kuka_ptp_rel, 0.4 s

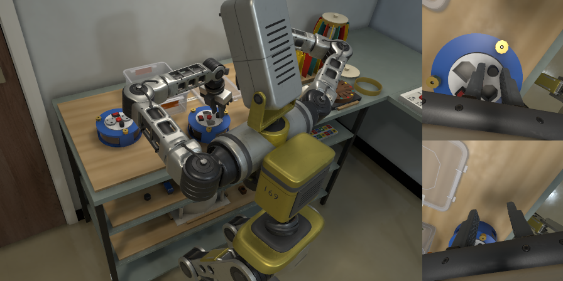R joints 116 71 -99 114 -76 101 104, 371 -316 982, 0 0 -100, -87 -49 0, 45. L joints 97 -1 -91 91 94 -74 10, 362 -146 913, 3 -25 -97, -99 -13 0, 25. Torso joints 331. Base. Camera -357 618 1705, 52 -54 -66, -67 -74 7

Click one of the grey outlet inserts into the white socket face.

R: PTP_REL {A1 -4.21, A2 7.21, A3 -0.83, A4 -5.71, A5 -6.30, A6 -1.38, A7 -36.83}
L: PTP_REL {A1 4.20, A2 11.12, A3 2.31, A4 9.53, A5 5.04, A6 -4.01, A7 5.24}
